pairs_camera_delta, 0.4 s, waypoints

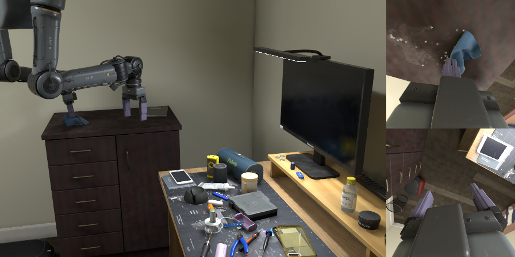R -242 -55 1614, 2 96 28, 73 18 -66, 94. L -651 -73 2083, 15 93 33, 40 25 -88, 2. Base. Camera 550, -2 -96 -28

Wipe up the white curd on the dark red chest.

L: position x=-20 y=+0 z=+26 rotation rx=+0.1 ry=-0.1 rz=+0.0 grip=-2
